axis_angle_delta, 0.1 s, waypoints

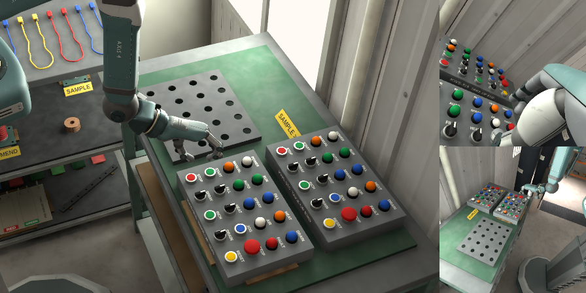R 436 -268 226, 24 -18 -95, 76 -58 30, 42, tips 17 19 122, 17 86 128, 4 66 117. Camera -113 -1072 1276, 41 56 -72, 82 -58 2

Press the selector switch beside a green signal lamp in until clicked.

position: 0.0 0.0 0.0; rotation: 0.07 0.09 0.99 0.3; gripper: 9.2; thumb: -0.2 -2.8 0.2; index: 0.2 1.8 -0.4; middle: 0.0 3.4 0.9
